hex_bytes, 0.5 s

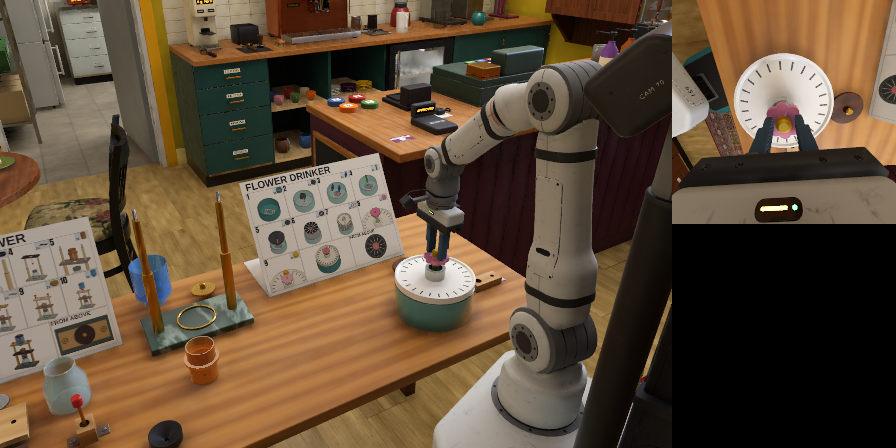R 225 650 1066, 0 100 0, -47 0 88, 30. Base. Camera 818, -1 48 88, 100 1 0

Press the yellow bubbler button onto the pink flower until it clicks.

7FD7E56098017F8801783800800800
